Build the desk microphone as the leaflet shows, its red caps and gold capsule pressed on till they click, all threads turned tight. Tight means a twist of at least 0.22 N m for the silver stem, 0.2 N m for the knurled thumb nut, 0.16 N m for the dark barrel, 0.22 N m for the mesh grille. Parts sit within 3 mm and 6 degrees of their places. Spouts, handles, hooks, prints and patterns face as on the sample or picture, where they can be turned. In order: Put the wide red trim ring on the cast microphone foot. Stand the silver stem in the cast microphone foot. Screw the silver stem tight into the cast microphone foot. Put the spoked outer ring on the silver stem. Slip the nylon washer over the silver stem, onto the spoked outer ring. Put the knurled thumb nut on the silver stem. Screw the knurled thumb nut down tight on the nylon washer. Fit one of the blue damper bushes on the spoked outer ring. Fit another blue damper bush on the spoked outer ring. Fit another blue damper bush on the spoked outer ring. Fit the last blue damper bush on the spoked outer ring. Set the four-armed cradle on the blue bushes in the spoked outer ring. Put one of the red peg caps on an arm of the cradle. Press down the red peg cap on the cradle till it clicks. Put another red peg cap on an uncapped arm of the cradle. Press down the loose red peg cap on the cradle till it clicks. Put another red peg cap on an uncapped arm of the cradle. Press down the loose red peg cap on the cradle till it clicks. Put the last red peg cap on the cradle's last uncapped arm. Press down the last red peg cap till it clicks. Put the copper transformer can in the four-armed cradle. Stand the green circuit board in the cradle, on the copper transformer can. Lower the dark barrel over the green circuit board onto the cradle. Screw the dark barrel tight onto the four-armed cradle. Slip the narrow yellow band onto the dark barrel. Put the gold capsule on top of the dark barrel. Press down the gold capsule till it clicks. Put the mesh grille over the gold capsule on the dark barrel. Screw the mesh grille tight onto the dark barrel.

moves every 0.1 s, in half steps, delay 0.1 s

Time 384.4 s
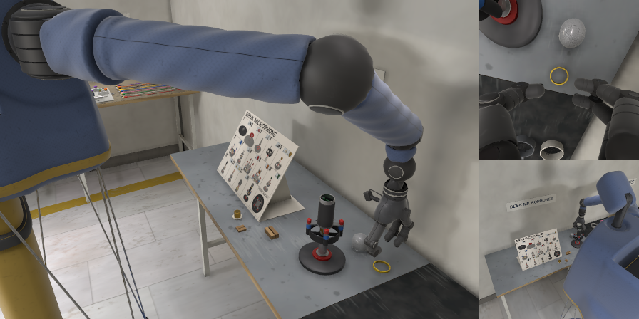C526 R599681462502600501581498558047t500464658i515534660m485534660e532536396

R497538501
R497526501
R496518499500500500500
R497506501
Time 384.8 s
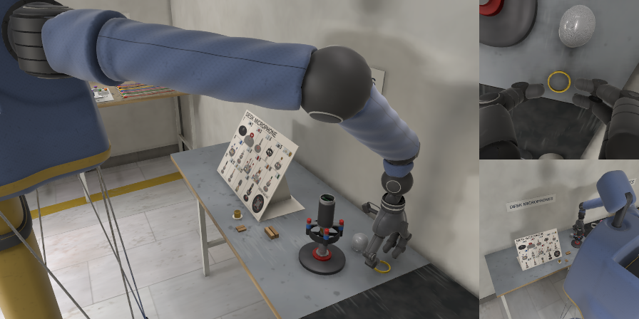C526 R599690462502600501581498558047t500464658i515534660m485534660e533540399

R497502501
R497500501
hold
hold
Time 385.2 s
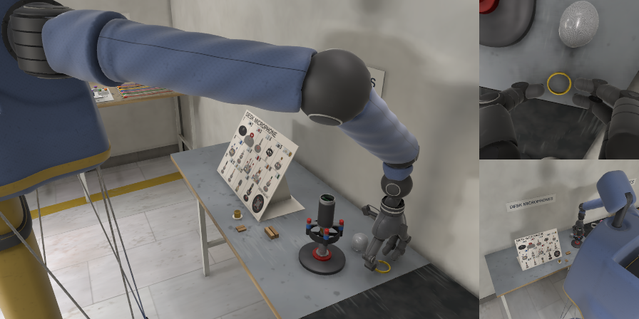C526 R600692462502600501581498558047t500464658i515534660m485534660e533541400

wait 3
R496502499
R496506499
R497508501
R499506502
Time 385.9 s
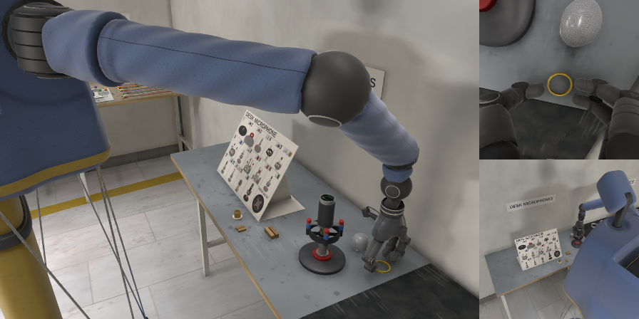C526 R599693462502600501581498558047t500464658i515534660m485534660e533542400

R497506501
R496508500
R496508500
R498508499
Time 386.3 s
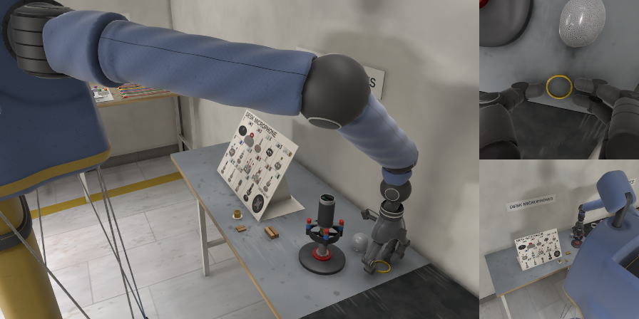C526 R599696462502600501581498558047t500464658i515534660m485534660e533543401

R498506499
R498508499
R497508501
R497496501
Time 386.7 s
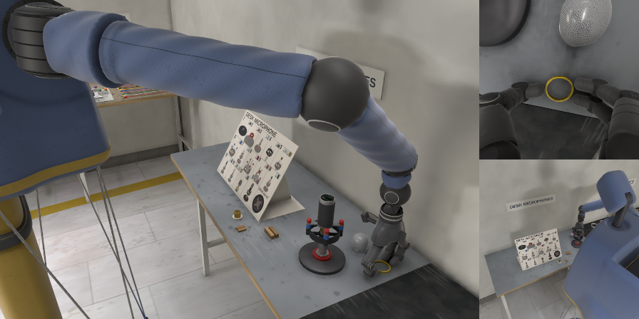C526 R600698462502600501581498558047t500464658i515534660m485534660e533545402

Rt500500501i500501501
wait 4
Ri500499500m500499500
Rt500504500i500495500m500495500
R497498501
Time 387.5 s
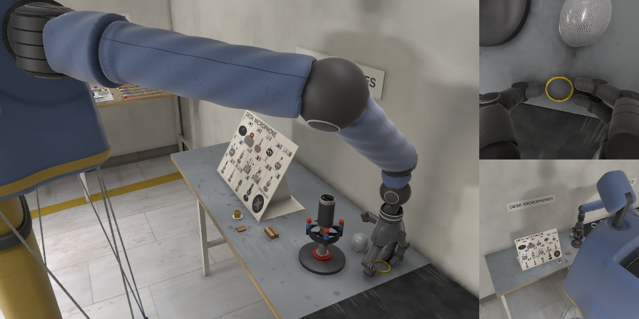C526 R600697462502600501581498558047t500464659i515534660m485534660e533545402

Ri500495500m500495500
Rt500503500i500495500m500495500
Rt500502500i500499500m500499500
Rt500504499i500499499m500499499
hold
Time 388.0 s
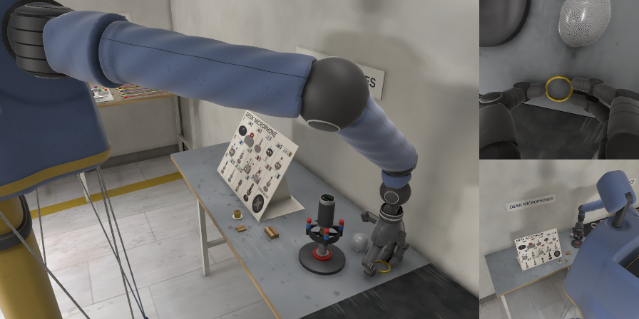C526 R600697462502600501581498558040t500467659i515529660m485529660e534545402

Rt500505499i500498499m500498499
Rt500504499i500497499m500497499
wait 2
R496494499
R496486499
R498470499
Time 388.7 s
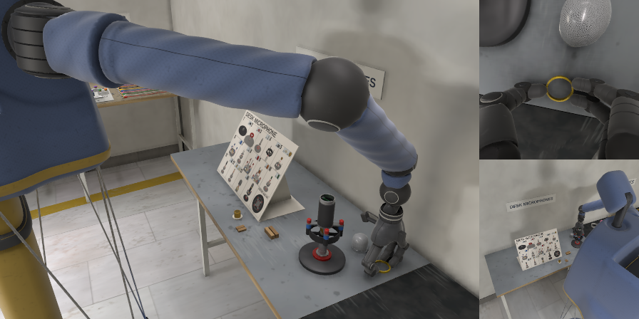C526 R599697462502600501581498558039t500468658i515530660m485530660e533545402

R497454501502500501500
R495434502504500501500t500505499i500496499m500496499
R493420502503500503500e493468478
R489406500505500504500e493458474
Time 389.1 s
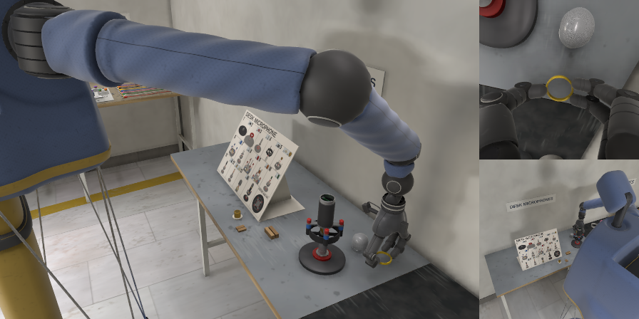C526 R599687462501600503581497558038t500469659i515529660m485529660e532541397

R486398503505500504500t500506497i500494498m500495498
R479396505504500506500
R469398508504500506500
R460402509504500506500
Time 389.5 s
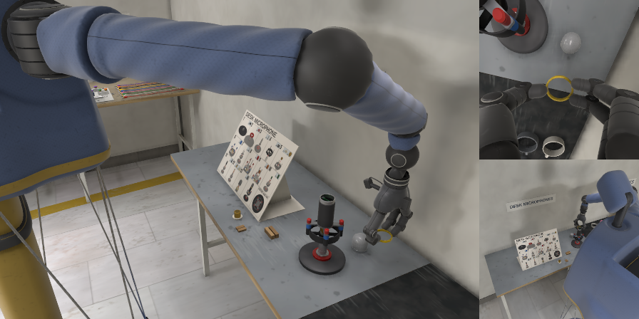C526 R596666463499600506581497558037t500469659i515529660m485529659e529532389

R451408512504500506500e484470464
R439414516506500507500e480474467
R428424516506500507500e478478462
R418436519506500507500
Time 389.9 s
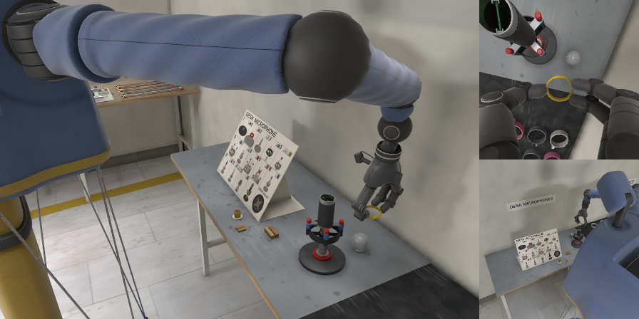C526 R585648466496599510582497558037t500469659i515528660m485529659e524525379

R413444521504500506500
R413454521504498506500
R420458521504498506500
R430470517504500506500
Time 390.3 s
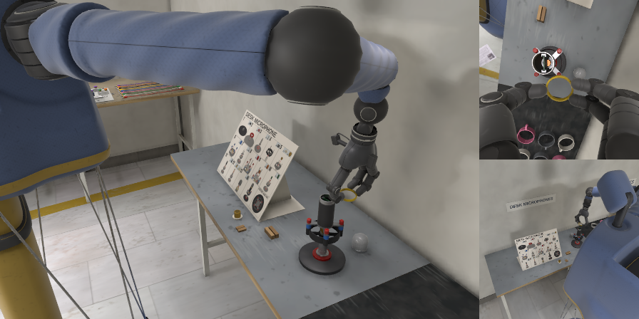C526 R568637470494599514581497558037t500469659i515528660m485529659e519523371

R443480515
R462500509503500503500
R479518505
R491522501501500503500t500507496i500495499m500496499
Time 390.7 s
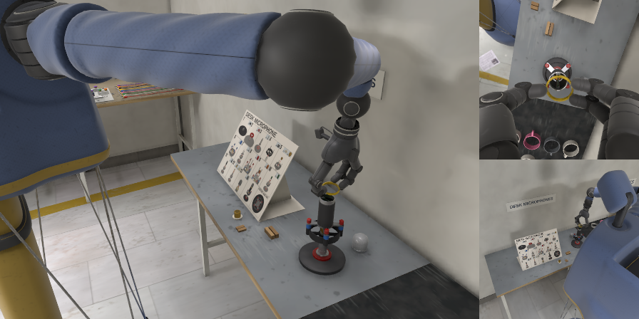C526 R558635472492598516582498558037t500469659i515528660m485529659e516523367

R496514500
R496506500
hold
hold
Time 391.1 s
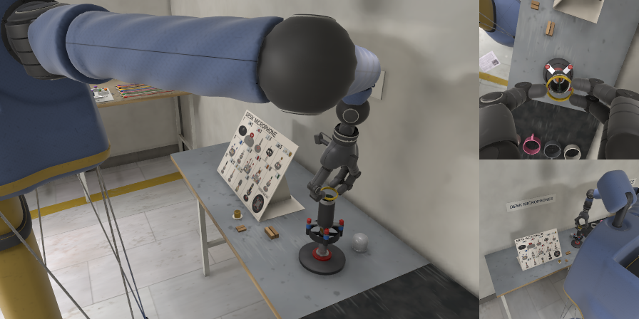C526 R558639472491598516582498558038t500469659i515529660m485529660e516525367

R497498501
R497498501
hold
hold
hold
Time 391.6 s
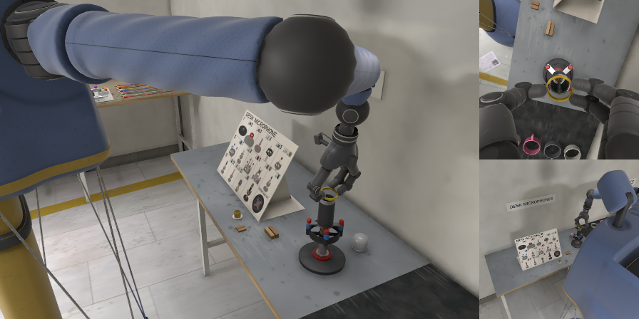C526 R558639472491598516582498558038t500469659i515529660m485529660e516525367

hold
R497498501501500503500
R497500501500500506500
R497504501501500509500
R499504504501500509500
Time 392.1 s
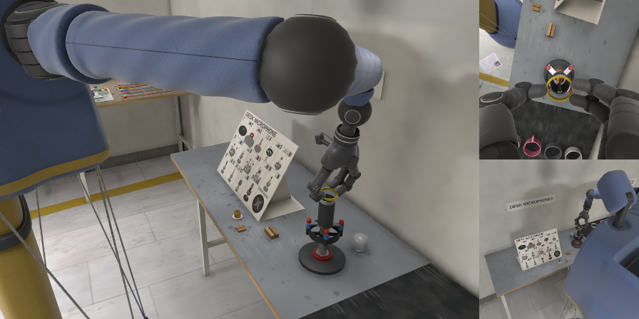C526 R558639472488598516582501558038t500469659i515529660m485529660e517525367

R497504501501500509500e508498512
R497504501
R497502503500500500500
R492502504497500497500
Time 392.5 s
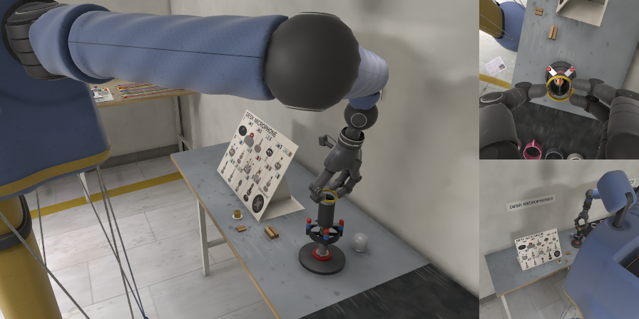C526 R558641472483597517581504558038t500469659i515529660m485529660e518524370

R492500505492500493500
R494500504483500487500
R496502505480500486500
R497504503481500487500
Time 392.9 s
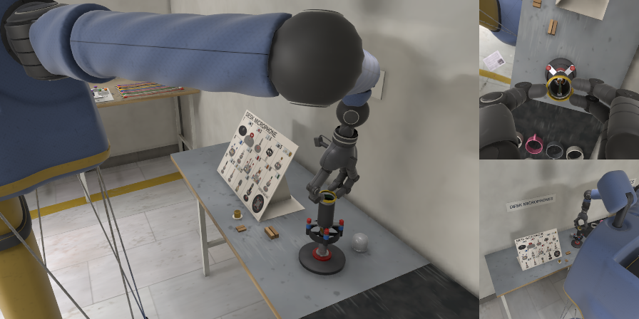C526 R557642473489599509582504558038t500469659i515529660m485529660e520524372

R497504503486500491500
R496504499
R496504499
R496506499
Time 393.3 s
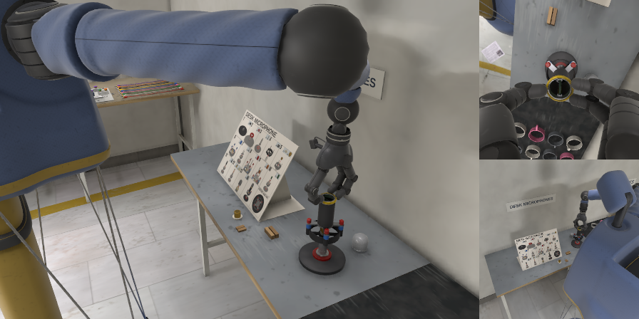C526 R558644473494600502582504557038t500469658i515529660m485529660e523523377

R497506501
R497504503
R497496501
R497496501
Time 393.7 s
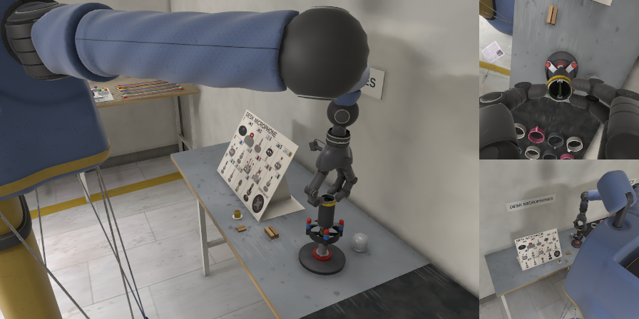C526 R557645473494600502582504557038t500469658i515529660m485529659e523524378

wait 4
Rm500496499
Rt500503499i500498499m500498500
Rt500499500i500501500m500501500
Rt500498500i500502500m500502500
Rt500497500i500503500m500503500
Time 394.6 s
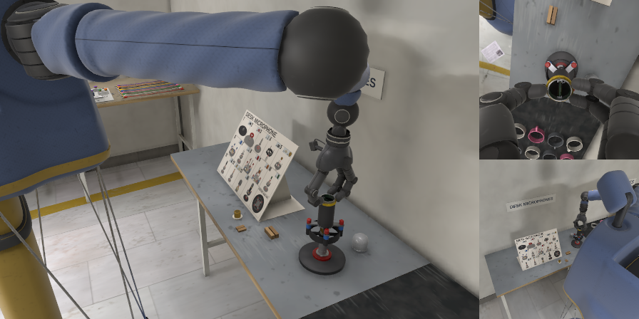C526 R558645473494600502582504557038t500468658i515529660m485529660e523524378

Rt500496500i500504500m500504500
Rt500496501i500505501m500504501
hold
Rt500499501
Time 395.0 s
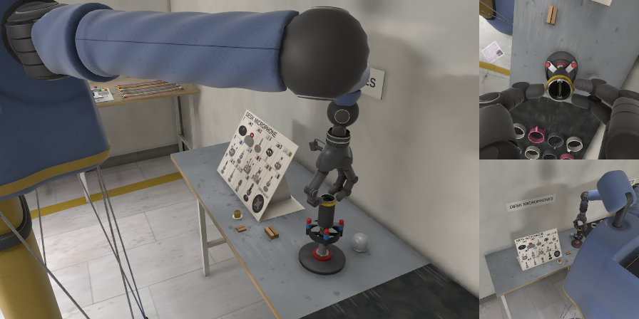C526 R558645473494600502582504557046t500464658i515533660m485533660e523524378

R497488503500496500500
R495476502501490498500t500501500i500499499
R485468512501482498500t500505499i500495499m500496499
R471464521499472497500
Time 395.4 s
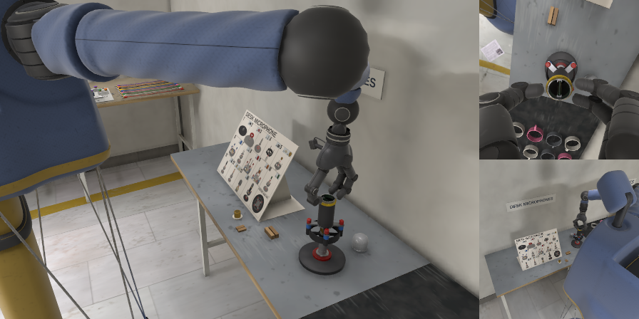C526 R558643473494600502580503560049t500463659i515535661m485534661e523523377

R454482538499462497500i500495500m500495500
R437510555501454496500t500505500i500495500m500495500
R428534563503450497500t500502500i500499500m500499500e523504543
R425540564503448499500t500504499i500498499m500498499
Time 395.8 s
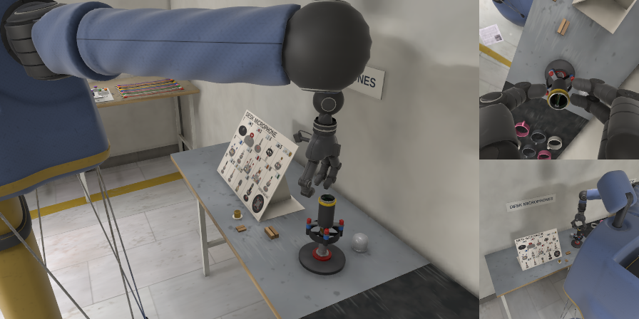C526 R549640481496600501562502578038t500469658i515529660m485529660e525522381

R428542563503448499500t500499500m500499500
R426542562503448499500t500501499i500497499m500497499
R426542562505448498500t500499500i500500501m500500501
R426540562505448498500t500502500i500499500m500499500e523518558
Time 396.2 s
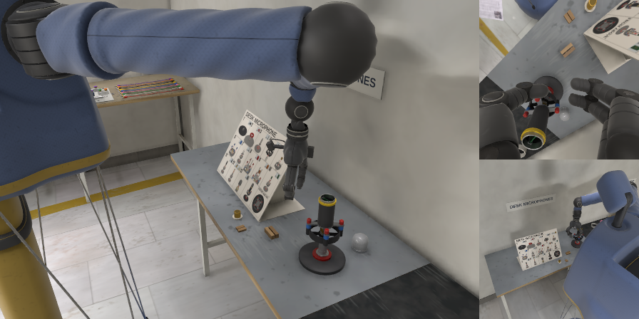C526 R534650494497600501528500596034t500471658i515527659m485527660e531524394

R426542562504448500500t500499501i500500501m500500501e524518562
R428540563504448500500t500502500i500498500m500498500e522524566
R426542562506448500500t500501500i500499500m500499500
R426542562506448500500t500501500e517528568
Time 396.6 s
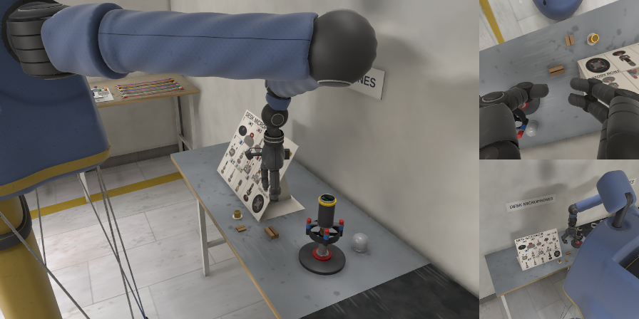C526 R519659507498600503490497599033t500471658i515527660m485527660e537529409

R426540562504448500500
R428540563504448500500
R432544558506450502500
R441548550506454502500e505534566
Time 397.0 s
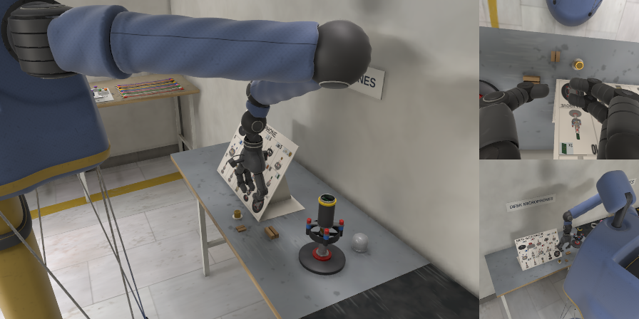C526 R504668521497600504453495588031t500472658i515526660m485526660e540535427

R454550536504460501500e503536550
R471550526504466501500e501532532
R483546511504476501500e497532514
R492536505502484501500
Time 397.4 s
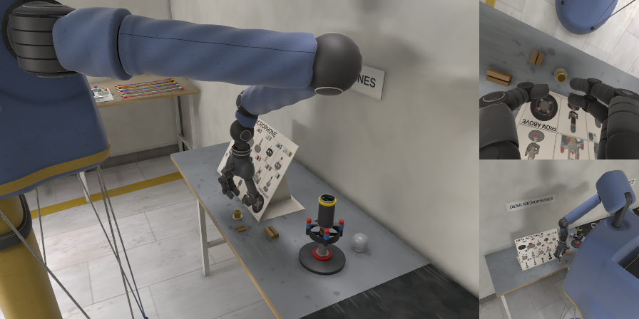C526 R495678529494600505431492572031t500472658i515526660m485526660e541542439

R495524502502492501500
R497516501
R497508501
R497504501
